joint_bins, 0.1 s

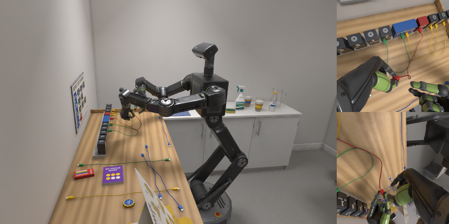R joints 50 37 -35 104 89 -93 -151, 488 -108 192, 55 67 -49, -74 12 -66, 13, tips 14 27 125, 15 66 126, 6 43 74, -10 40 66, -21 39 59. L joints 81 7 -76 54 96 -79 56, 533 -68 163, -64 -46 -62, -73 12 67, 2, tips 17 -33 124, 16 -55 126, 6 -45 63, -10 -43 56, -22 -42 51. Torso joints 438. Base. Camera 623 1499 781, -20 -91 -35, -98 21 3

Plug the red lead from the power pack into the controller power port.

128 126 126 125 126 129 125 34 128 128 128 128 128 128 128 128 128 128 128 128 128 128 128 128 128 128 128 128 128 128 0 128 128 128 128 128 128 128 128 128 128 128 128 128 128 128 128 128 128 128
